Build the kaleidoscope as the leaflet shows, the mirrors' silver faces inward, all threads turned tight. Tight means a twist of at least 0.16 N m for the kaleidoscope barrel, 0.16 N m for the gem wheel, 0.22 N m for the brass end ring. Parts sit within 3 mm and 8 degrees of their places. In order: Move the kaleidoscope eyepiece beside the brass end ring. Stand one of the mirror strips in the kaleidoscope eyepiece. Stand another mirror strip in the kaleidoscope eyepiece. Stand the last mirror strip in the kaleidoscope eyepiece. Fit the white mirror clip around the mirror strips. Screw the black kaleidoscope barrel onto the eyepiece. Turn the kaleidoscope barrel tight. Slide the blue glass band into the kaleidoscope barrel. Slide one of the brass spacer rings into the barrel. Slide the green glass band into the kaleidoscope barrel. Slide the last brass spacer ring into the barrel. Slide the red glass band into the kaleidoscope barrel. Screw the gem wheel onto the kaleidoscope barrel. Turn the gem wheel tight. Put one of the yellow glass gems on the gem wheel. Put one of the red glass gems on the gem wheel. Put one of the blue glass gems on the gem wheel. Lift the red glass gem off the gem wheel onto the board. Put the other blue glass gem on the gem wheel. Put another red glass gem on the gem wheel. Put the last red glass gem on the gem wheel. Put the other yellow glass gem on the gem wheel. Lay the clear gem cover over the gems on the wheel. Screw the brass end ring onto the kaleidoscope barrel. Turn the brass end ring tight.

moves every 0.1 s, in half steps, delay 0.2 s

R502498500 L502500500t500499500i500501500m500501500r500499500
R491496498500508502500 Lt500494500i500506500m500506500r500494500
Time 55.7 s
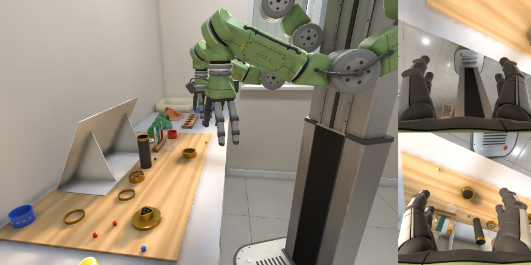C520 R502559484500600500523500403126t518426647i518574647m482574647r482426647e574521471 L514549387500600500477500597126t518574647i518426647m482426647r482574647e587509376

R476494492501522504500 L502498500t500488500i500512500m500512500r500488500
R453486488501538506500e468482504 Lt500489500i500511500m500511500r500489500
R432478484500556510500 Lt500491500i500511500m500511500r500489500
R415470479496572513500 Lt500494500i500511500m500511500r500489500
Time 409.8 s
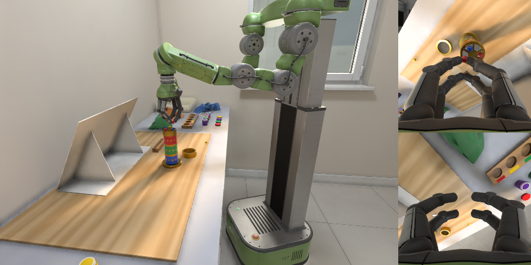C520 R456564562500600500574500567022t518481630i518519630m482519630r482481631e529527568 L469562463500600500421500439007t518511646i518488647m482493646r482505646e543519471

hold
hold
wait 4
L504508497497502505500
L504518497493502509500
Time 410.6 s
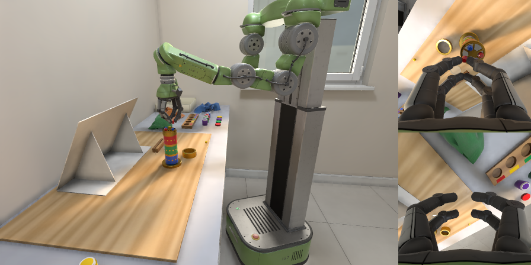C520 R456564562500600500574500567022t518481630i518519630m482519630r482481631e529527568 L469562464500600500421500439007t518511646i518488647m482493646r482505646e543519471

L504520499493502507500
L504516499497502505500
L504514499
L502512500498500502500
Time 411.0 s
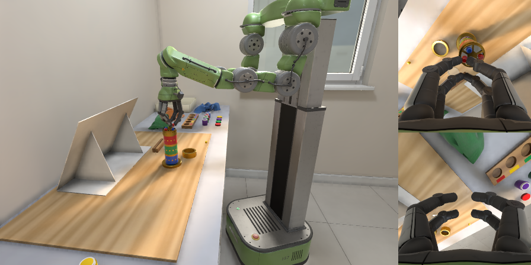C520 R456564562500600500574500567022t518481630i518519630m482519630r482481631e529527568 L469566463495600496420494440007t518511646i518488647m482493646r482505646e546524472

hold
L504500499500500500500
hold
hold
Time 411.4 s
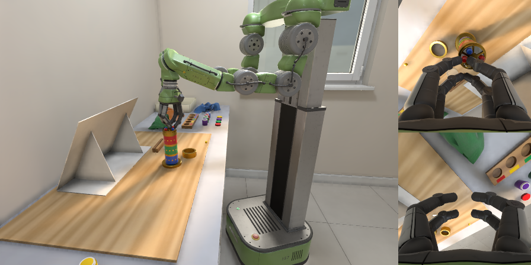C520 R456564562500600500574500567022t518481630i518519630m482519630r482481631e529527568 L469568463494600496420493440007t518511646i518488647m482493646r482505646e547526472

hold
Lt500497499i500505498m500504498r500496498
Lt500499500i500501500m500501500r500499500
L502498500t500501500i500499500m500499500r500501500
Lt500502500i500498500m500498500r500502500
Lt500502500i500498500m500498500r500502500
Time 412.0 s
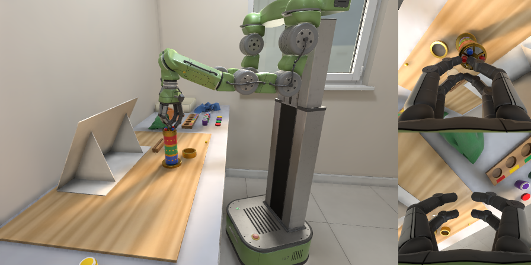C520 R456564562500600500574500567022t518481630i518519630m482519630r482481631e529527568 L469568463495600496420493440008t518511647i518487647m482492646r482506647e547526472

Lt500503500i500497500m500497500r500503500
Lt500503500i500497500m500493500r500509500
Li500499500
hold
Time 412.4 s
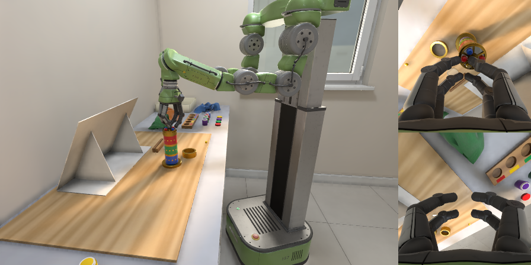C520 R456564562500600500574500567022t518481630i518519630m482519630r482481631e529527568 L469567463495600496420493440014t518515647i518484647m482489646r482509646e547526472

Lr500503500
hold
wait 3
L502490500
L502476500
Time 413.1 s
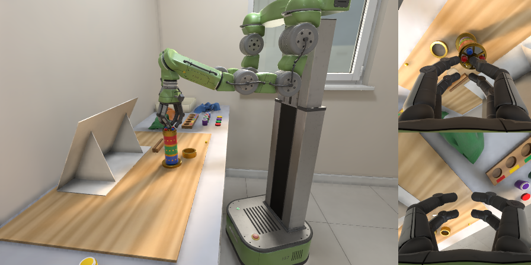C520 R456564562500600500574500567022t518481630i518519630m482519630r482481631e529527568 L469567463495600496420493440016t518516647i518484647m482484646r482516646e547526472

L507470507500502500500t500503500i500497500m500497500r500503500
L518472521500506500500
L534482543500510498500
L548496567502516498500
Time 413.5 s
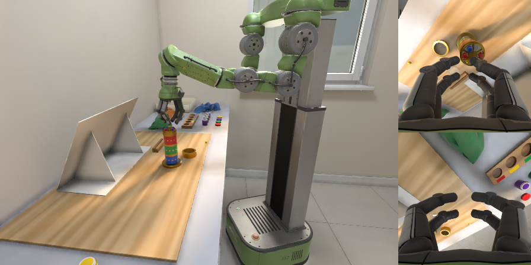C520 R456564562500600500574500567022t518481630i518519630m482519630r482481631e529527568 L470562465494600496419493442020t518518647i518482647m482482646r482518646e548523473

L559510585502522498500
L567522594501526496500
L569532600501530494500
L569540600501532496500
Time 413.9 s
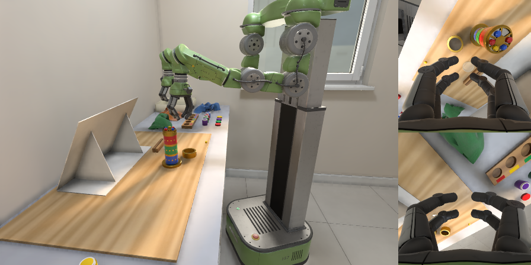C520 R456564562500600500574500567022t518481630i518519630m482519630r482481631e529527568 L482564482495600497411494455022t518519647i518481647m482481646r482519646e558526479

L567548596503530495500
L567556594503530495500
L562564589503528495500
L556570580503526495500
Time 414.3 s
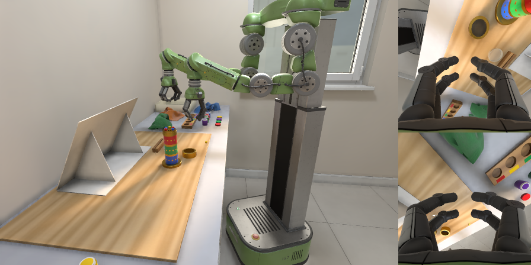C520 R456564562500600500574500567022t518481630i518519630m482519630r482481631e528527568 L497574504498600498403497477022t518519647i518481647m482481646r482519646e569533484

L547570565504522497500
L534564547502516500500
L521554527502508500500
L510538511502504500500
